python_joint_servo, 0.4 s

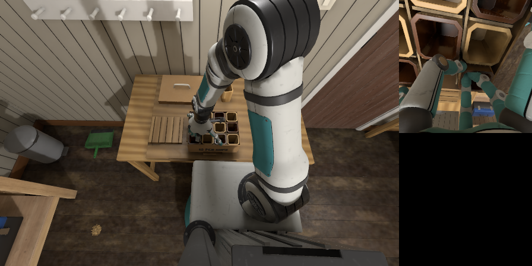R joints -31 28 134 15 19 -120, 357 207 118, -5 7 -100, -73 68 8, 7, tips 0 -11 143, 111 -36 129, 6 10 144, -6 11 144, -110 -36 130. Torso joints 759. Base. Camera 2 190 902, 42 2 -91, 4 -100 0
arm.servo_j([-0.547, 0.483, 2.338, 0.255, 0.340, -2.090])
arm.gripper.move(0.007)
arm.move_thumb(0.000, -0.011, 0.143)
arm.move_index(0.111, -0.036, 0.129)
arm.move_middle(0.006, 0.010, 0.144)
arm.move_ring(-0.006, 0.011, 0.144)
arm.move_little(-0.110, -0.036, 0.130)
torso.move(0.759)
base.move(0.000, 0.000, 0.000)

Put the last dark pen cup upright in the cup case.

arm.servo_j([-0.556, 0.485, 2.342, 0.266, 0.335, -2.093])
arm.gripper.move(0.011)
arm.move_thumb(0.000, -0.013, 0.143)
arm.move_index(0.111, -0.036, 0.130)
arm.move_middle(0.008, 0.012, 0.143)
arm.move_ring(-0.008, 0.011, 0.144)
arm.move_little(-0.109, -0.035, 0.131)
